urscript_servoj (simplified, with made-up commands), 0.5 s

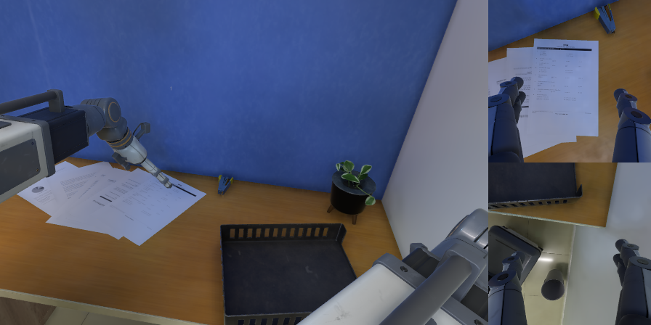R joints 19 89 21 7 -77 33, 528 -304 181, 24 4 -97, 59 -80 12, 126, tips 0 -75 146, 12 74 147, -12 74 147. L joints 24 81 86 11 -56 62, 620 384 132, 46 3 -89, 1 -100 -3, 126, tips 0 75 145, 12 -74 147, -12 -74 147. Torso joints 624. Camera 131 -221 646, 73 44 -53, 56 -83 7
right: servoj([0.3296, 1.5574, 0.021, 0.1179, -1.3357, 0.5772])
right: rq_move(0)
right: set_thumb([0.000, -0.075, 0.146])
right: set_index([0.012, 0.074, 0.147])
right: set_middle([-0.012, 0.074, 0.147])
left: servoj([0.4247, 1.4219, 0.086, 0.1984, -0.9729, 1.0735])
left: rq_move(0)
left: set_thumb([0.000, 0.075, 0.145])
left: set_index([0.012, -0.074, 0.147])
left: set_middle([-0.012, -0.074, 0.147])
set_torso([0.624])

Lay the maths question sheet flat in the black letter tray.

right: servoj([0.3303, 1.5592, 0.021, 0.1183, -1.3375, 0.5767])
left: servoj([0.4153, 1.3719, 0.092, 0.1596, -0.9462, 1.0863])
